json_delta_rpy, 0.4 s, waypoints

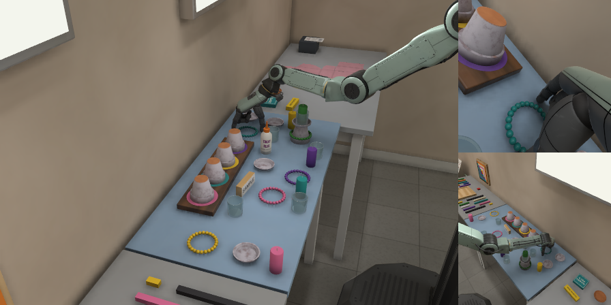R 783 -112 839, 1 1 -100, 88 48 1, 70, tips 20 -4 148, 20 117 150, 8 52 90, -13 48 80. Base. Camera 151 1353 1699, 38 -77 -52, -90 -44 -1

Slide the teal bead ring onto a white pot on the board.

{"arm": {"position": {"x": -0.1, "y": -0.3, "z": -3.6}, "rotation": {"roll": -0.1, "pitch": -0.1, "yaw": 0.0}, "grip": 0.56, "thumb": {"thumb_x": 0.1, "thumb_y": 5.8, "thumb_z": -0.1}, "index": {"index_x": 0.0, "index_y": -4.0, "index_z": 0.0}, "middle": {"middle_x": -0.1, "middle_y": 0.1, "middle_z": -0.3}, "ring": {"ring_x": 0.0, "ring_y": 0.0, "ring_z": 0.6}}, "base": {"forward": 0.1, "left": 0.0, "turn_left": 0.0}}
